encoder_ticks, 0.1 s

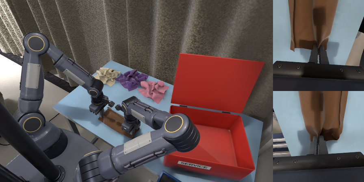R joints 35 43 58 125 -67 62 -23, 352 -156 33, -1 0 -100, 100 1 -1, 4. L joints -12 38 19 120 -44 44 -24, 348 57 32, -1 0 -100, -100 -1 1, 4. Torso joints 515. Base. Camera -55 -451 868, 58 38 -72, 55 -84 0
2449,2539,2707,3475,1290,2758,1786,4,1913,2475,2262,3414,1548,2547,1780,4,515,0,0,2048

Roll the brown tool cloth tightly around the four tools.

2451,2523,2719,3477,1307,2764,1783,2,1914,2460,2270,3415,1558,2559,1773,1,515,0,0,2048
